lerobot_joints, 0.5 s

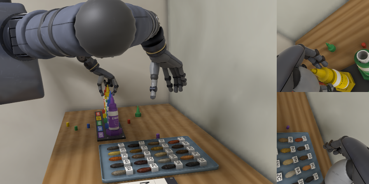R joints 92 94 -88 136 -105 60 -150, 406 -315 237, 0 0 -100, 96 30 0, 96, tips 15 -12 123, 21 106 124, 4 106 125, -13 107 122, -28 104 102. L joints 103 60 -122 100 77 -34 25, 576 286 135, 0 0 -100, -92 40 0, 37, tips 15 -21 125, 24 -73 126, 6 -73 125, -10 -40 66, -21 -39 59. Torso joints 764. Base. Camera -173 -949 395, 60 78 -18, 79 -61 -5
{"right_j1.pos": 91.7, "right_j2.pos": 93.6, "right_j3.pos": -87.7, "right_j4.pos": 136.3, "right_j5.pos": -104.8, "right_j6.pos": 59.7, "right_j7.pos": -150.1, "right_grip.pos": 100, "right_thumb_x.pos": 14.9, "right_thumb_y.pos": -12.1, "right_thumb_z.pos": 123.1, "right_index_x.pos": 21.1, "right_index_y.pos": 105.7, "right_index_z.pos": 124.2, "right_middle_x.pos": 4.0, "right_middle_y.pos": 106.3, "right_middle_z.pos": 125.3, "right_ring_x.pos": -12.5, "right_ring_y.pos": 106.7, "right_ring_z.pos": 121.6, "right_little_x.pos": -28.2, "right_little_y.pos": 104.4, "right_little_z.pos": 102.2, "left_j1.pos": 102.7, "left_j2.pos": 60.1, "left_j3.pos": -121.9, "left_j4.pos": 100.4, "left_j5.pos": 76.7, "left_j6.pos": -33.7, "left_j7.pos": 25.3, "left_grip.pos": 39, "left_thumb_x.pos": 15.1, "left_thumb_y.pos": -20.8, "left_thumb_z.pos": 124.8, "left_index_x.pos": 24.2, "left_index_y.pos": -73.2, "left_index_z.pos": 125.7, "left_middle_x.pos": 5.9, "left_middle_y.pos": -72.7, "left_middle_z.pos": 125.3, "left_ring_x.pos": -10.1, "left_ring_y.pos": -40.0, "left_ring_z.pos": 66.2, "left_little_x.pos": -21.0, "left_little_y.pos": -39.4, "left_little_z.pos": 59.3, "t1.pos": 764.2, "forward.pos": 0.0, "left.pos": 0.0, "turn_left.pos": 0.0}

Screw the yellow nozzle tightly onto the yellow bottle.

{"right_j1.pos": 91.9, "right_j2.pos": 93.5, "right_j3.pos": -87.4, "right_j4.pos": 136.1, "right_j5.pos": -104.3, "right_j6.pos": 60.0, "right_j7.pos": -150.3, "right_grip.pos": 100, "right_thumb_x.pos": 14.9, "right_thumb_y.pos": -12.0, "right_thumb_z.pos": 123.1, "right_index_x.pos": 21.1, "right_index_y.pos": 105.6, "right_index_z.pos": 124.3, "right_middle_x.pos": 3.9, "right_middle_y.pos": 106.3, "right_middle_z.pos": 125.3, "right_ring_x.pos": -12.6, "right_ring_y.pos": 106.7, "right_ring_z.pos": 121.6, "right_little_x.pos": -28.2, "right_little_y.pos": 104.3, "right_little_z.pos": 102.2, "left_j1.pos": 96.9, "left_j2.pos": 52.9, "left_j3.pos": -113.8, "left_j4.pos": 106.2, "left_j5.pos": 49.8, "left_j6.pos": -68.0, "left_j7.pos": 92.2, "left_grip.pos": 39, "left_thumb_x.pos": 14.5, "left_thumb_y.pos": -20.9, "left_thumb_z.pos": 124.8, "left_index_x.pos": 24.2, "left_index_y.pos": -73.2, "left_index_z.pos": 125.7, "left_middle_x.pos": 5.9, "left_middle_y.pos": -73.3, "left_middle_z.pos": 125.3, "left_ring_x.pos": -10.1, "left_ring_y.pos": -40.1, "left_ring_z.pos": 65.7, "left_little_x.pos": -21.5, "left_little_y.pos": -39.4, "left_little_z.pos": 58.8, "t1.pos": 762.2, "forward.pos": 0.0, "left.pos": 0.0, "turn_left.pos": 0.0}
